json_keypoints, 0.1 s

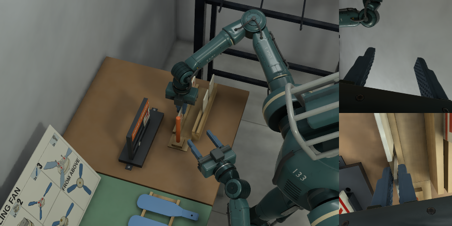R 369 -427 894, 1 0 -100, -86 50 0, 10. L 371 -143 1106, 32 -95 0, 95 32 -1, 60. Base. Camera 648 827 2571, -11 -59 -80, -98 20 -1
{"right": {"points": [368.0, -427.0, 1014.2, 381.6, -434.6, 894.3, 355.7, -419.5, 894.2]}, "left": {"points": [333.1, -29.0, 1106.1, 409.4, -129.9, 1105.4, 333.4, -155.5, 1105.8]}, "base": [0.0, 0.0, 0.000]}

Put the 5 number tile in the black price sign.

{"right": {"points": [368.0, -426.9, 1014.4, 377.4, -432.0, 894.5, 359.9, -421.8, 894.4]}, "left": {"points": [332.8, -29.2, 1106.0, 409.2, -130.1, 1105.2, 333.1, -155.7, 1105.7]}, "base": [-0.1, 0.0, 0.000]}
